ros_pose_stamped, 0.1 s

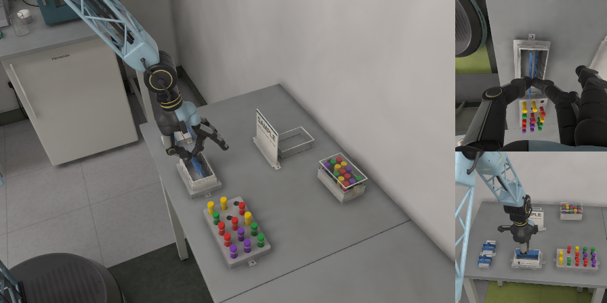R 646 -199 116, 13 -8 -99, 98 -11 14, 0, tips 0 -10 175, 30 94 177, 0 10 177, -30 96 176. Base. Camera 349 -1009 910, 34 65 -68, 86 -50 -5
pose: {position: {x: 0.6463, y: -0.1986, z: 0.1164}, orientation: {x: 0.744, y: 0.663, z: 0.023, w: 0.076}}
gripper: {position: 0.0000}
thumb: {thumb_x: 0.0000, thumb_y: -0.0099, thumb_z: 0.1750}
index: {index_x: 0.0303, index_y: 0.0944, index_z: 0.1765}
middle: {middle_x: 0.0000, middle_y: 0.0101, middle_z: 0.1774}
ring: {ring_x: -0.0303, ring_y: 0.0959, ring_z: 0.1762}
base: {forward: 0.0000, left: 0.0000, turn_left: 0.000}

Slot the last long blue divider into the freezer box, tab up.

pose: {position: {x: 0.6468, y: -0.1978, z: 0.1147}, orientation: {x: 0.744, y: 0.663, z: 0.021, w: 0.076}}
thumb: {thumb_x: 0.0000, thumb_y: -0.0021, thumb_z: 0.1719}
index: {index_x: 0.0303, index_y: 0.0943, index_z: 0.1766}
middle: {middle_x: 0.0000, middle_y: -0.0025, middle_z: 0.1717}
ring: {ring_x: -0.0303, ring_y: 0.0957, ring_z: 0.1763}
